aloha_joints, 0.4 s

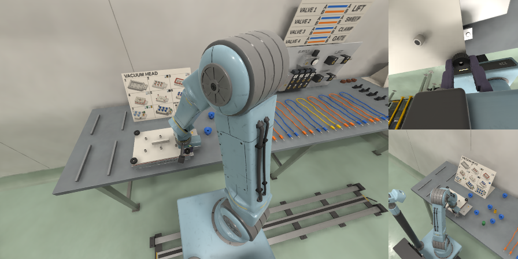R joints -28 15 -3 136 -7 34 17, 361 143 78, 0 0 -100, -3 -100 0, 28. Torso joints 499. Base. Camera 17 168 624, 65 -14 -75, -21 -98 0
[-0.486, 0.258, -0.049, 2.371, -0.128, 0.593, 0.294, 0.39, 0.499, 0.000, 0.000, 0.000]

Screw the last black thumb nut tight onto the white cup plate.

[-0.681, 0.283, -0.306, 2.346, 0.007, 0.615, 0.978, 0.25, 0.499, 0.000, 0.000, 0.000]
